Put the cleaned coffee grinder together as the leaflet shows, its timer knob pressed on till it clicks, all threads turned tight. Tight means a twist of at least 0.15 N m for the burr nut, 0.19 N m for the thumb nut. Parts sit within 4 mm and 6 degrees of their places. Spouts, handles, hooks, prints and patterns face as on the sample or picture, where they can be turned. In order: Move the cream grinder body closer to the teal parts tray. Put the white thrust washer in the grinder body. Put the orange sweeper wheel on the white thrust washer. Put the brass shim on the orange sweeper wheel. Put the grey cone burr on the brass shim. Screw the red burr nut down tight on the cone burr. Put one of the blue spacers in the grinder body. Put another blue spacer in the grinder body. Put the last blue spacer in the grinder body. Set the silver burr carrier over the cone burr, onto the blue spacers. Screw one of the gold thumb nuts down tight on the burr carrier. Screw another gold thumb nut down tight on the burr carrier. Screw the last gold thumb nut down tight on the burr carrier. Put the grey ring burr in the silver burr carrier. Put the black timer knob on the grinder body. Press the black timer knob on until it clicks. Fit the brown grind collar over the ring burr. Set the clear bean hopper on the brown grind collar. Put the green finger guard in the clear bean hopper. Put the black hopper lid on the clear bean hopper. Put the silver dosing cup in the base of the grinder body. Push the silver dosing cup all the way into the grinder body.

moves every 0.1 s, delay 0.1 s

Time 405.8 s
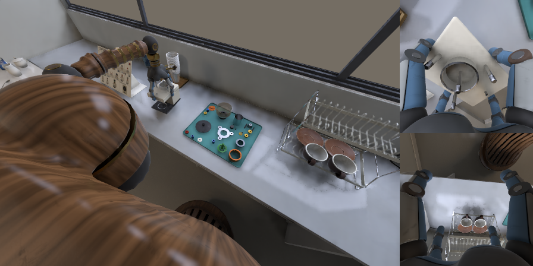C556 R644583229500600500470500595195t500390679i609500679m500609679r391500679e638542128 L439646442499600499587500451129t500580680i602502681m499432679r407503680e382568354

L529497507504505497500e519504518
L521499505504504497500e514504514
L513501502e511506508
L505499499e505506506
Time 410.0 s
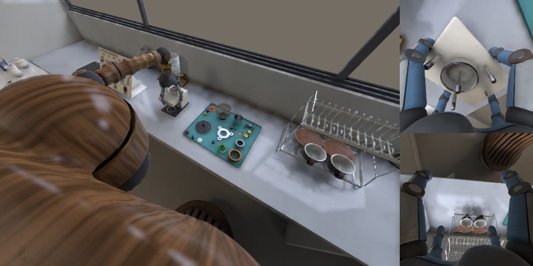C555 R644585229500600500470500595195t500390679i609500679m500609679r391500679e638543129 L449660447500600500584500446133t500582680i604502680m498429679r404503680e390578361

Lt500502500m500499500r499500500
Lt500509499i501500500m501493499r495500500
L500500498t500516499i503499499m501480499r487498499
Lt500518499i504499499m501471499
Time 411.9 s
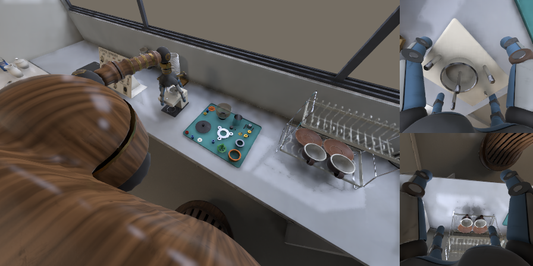C555 R644585229500600500470500595195t500390679i609500679m500609679r391500679e638543129 L449659447501600500584500446195t500609679i610500679m500390679r390501679e389578361

L498487498
L499478497
L501469496e498483501
L505459493e497477500
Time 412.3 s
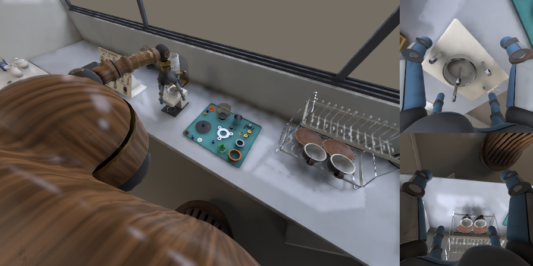C555 R644585229500600500470500595195t500390679i609500679m500609679r391500679e638543129 L449652446501600500584500446195t500609679i610500679m500390679r390501679e388573360

L509451488500501500500e498476501
L515452482500506500500e497475499
L520456476500513500500
L525462471499524500500
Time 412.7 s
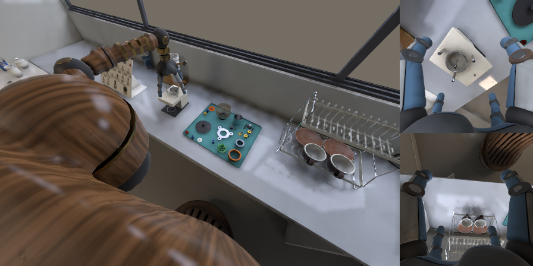C555 R644585229500600500470500595195t500390679i609500679m500609679r391500679e638543129 L454633440501600501581500441195t500609679i610500679m500390679r390501679e385562359

Re501500502 L529470466499533500500e502485501
L532476463499537500500e503487502
L533481461499538500500e504492503
L534484460499537500500e505494504
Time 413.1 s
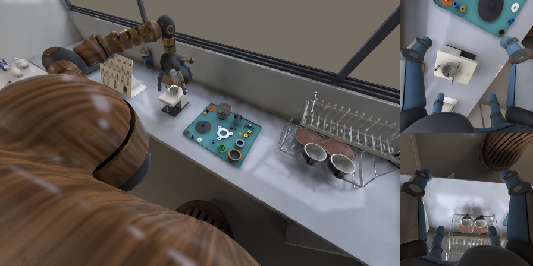C555 R644585230500600500470500595195t500390679i609500679m500609679r391500679e638542129 L467619426500600501542501409195t500609679i610500679m500390679r390501679e385556359

L535486460499537500500e509494507
L535487460499537500500
L535486460499537500500
L535486460499538500500e516496512
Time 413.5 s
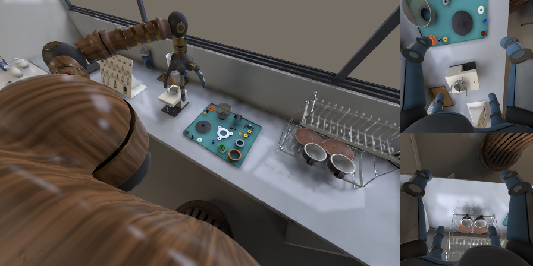C555 R644585230500600500470500595195t500390679i609500679m500609679r391500679e637542129 L482613408500600501486501401195t500609679i610500679m500390679r390501679e389554363

L535486460499538500500e518494513
L534487459499537500500e520497514
L535487459499536499500e523498515
L535487460499536499500e526497516
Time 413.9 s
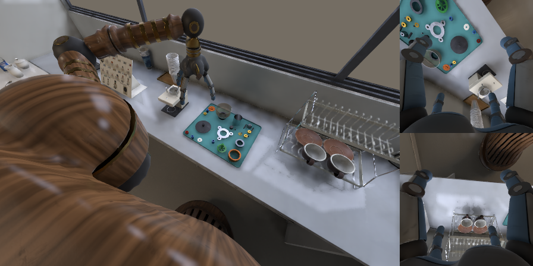C555 R644585230500600500470500595195t500390679i609500679m500609679r391500679e637542129 L497607391500600501434501425195t500609679i610500679m500390679r390501679e398551368

L534488460500536500500e530497517
L534491460500535500500e534500518
L533496462499531500500e535500517
L527505468499520500500
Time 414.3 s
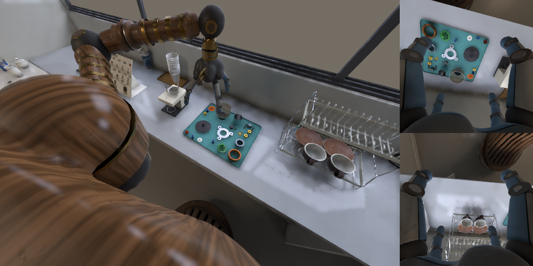C555 R644585230500600500470500595195t500390679i609500679m500609679r391500679e637542129 L513603373500600501404501471195t500609679i610500678m500390679r390501679e412550376

L519512476499509500500
L509512487499503499500
L502509496
L498505499
